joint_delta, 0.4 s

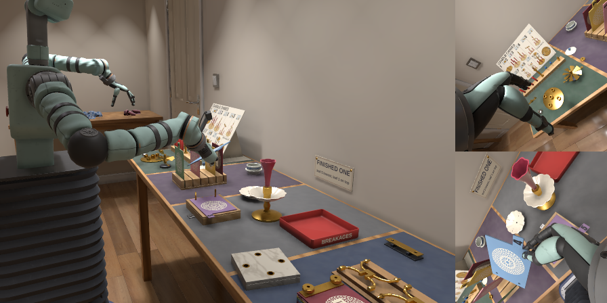R joints 9 68 -7 108 97 -59 131, 491 -332 1000, 45 85 -25, 39 -44 -81, 0, tips 13 34 104, 18 44 105, 1 44 104. L joints -67 100 72 123 100 -61 51, 378 413 1105, 0 0 -100, -100 0 0, 81, tips 13 10 103, 18 -89 104, 3 -90 105. Torso joints 297. Base. Camera -22 -1409 1289, 46 86 -23, 88 -47 0

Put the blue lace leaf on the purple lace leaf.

R405520531373685470488500t504530483i498479489m503490494 L500501500500500500501500 B500500500
